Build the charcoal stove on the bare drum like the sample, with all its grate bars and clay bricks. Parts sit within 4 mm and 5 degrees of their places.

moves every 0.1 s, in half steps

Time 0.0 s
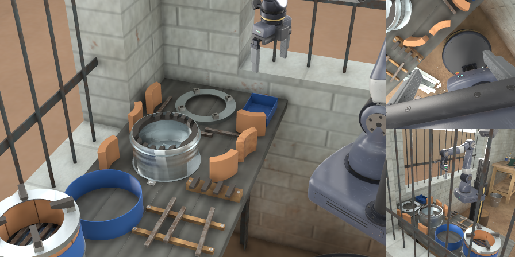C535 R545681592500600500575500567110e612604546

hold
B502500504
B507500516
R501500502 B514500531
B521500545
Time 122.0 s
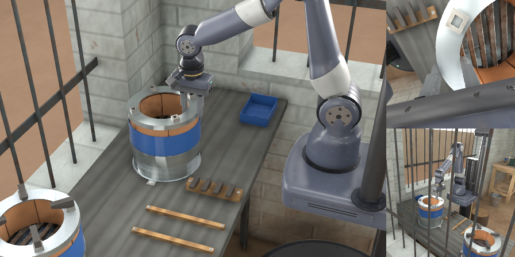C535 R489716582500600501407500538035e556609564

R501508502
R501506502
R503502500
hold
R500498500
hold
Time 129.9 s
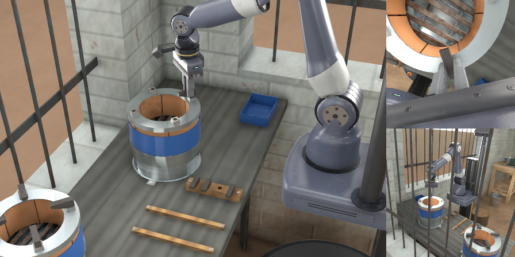C535 R487709599501600500461500592013e555611570

R502508499
hold
hold
R503500500500500500510
R503500500500500500508
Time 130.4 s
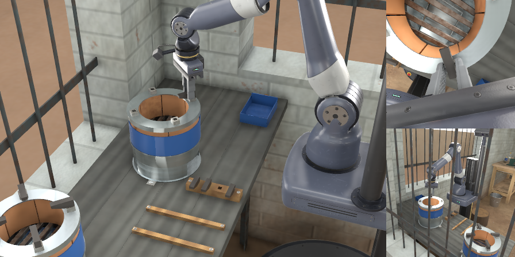C535 R487710599501600500461500592019e554611570

hold
R500498500
hold
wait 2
R503478500
R505460496500498500500
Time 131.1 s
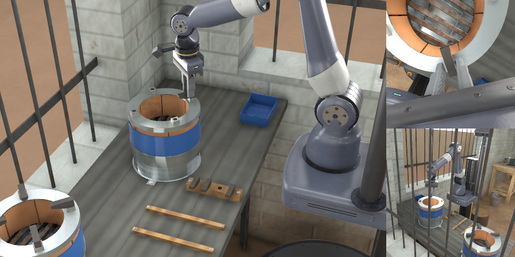C535 R487707599501600500460500592021e555611570

R517462473500488500500
R533478444500476500519
R547500419498464501500
R555522406498458501500
R555546406500460500500
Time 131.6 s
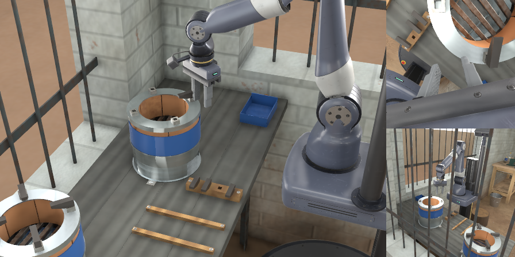C535 R498707579500600500436500577040e567606562

R551564411500462500500
R547576419498464501500
R545582426497466500500
R543586429499470498500
R540588432500472500500
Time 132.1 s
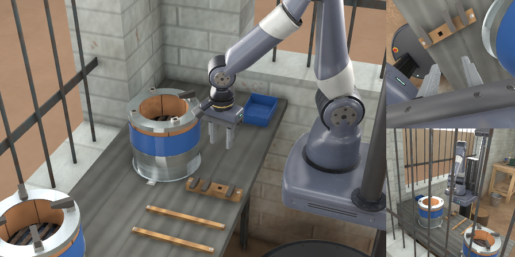C535 R510730558500600501415500552040e565606557

R535582440498474501500
R531572451498476501500
R523554464498484501500
R515532477498490501500
R507516490
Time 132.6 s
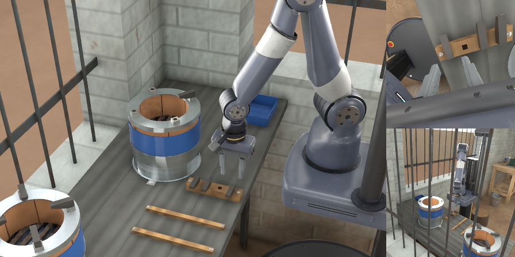C535 R516745547499600500407499538040e553611552

hold
hold
R501498502
R500502500499500498484
R500516493
R495532486
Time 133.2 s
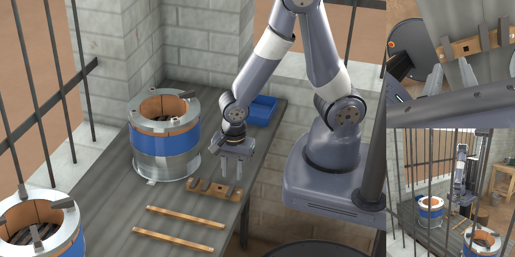C535 R516747546500600499407500538026e550612551

R496542488
R498542494
R500534497
R500526500
R501514502
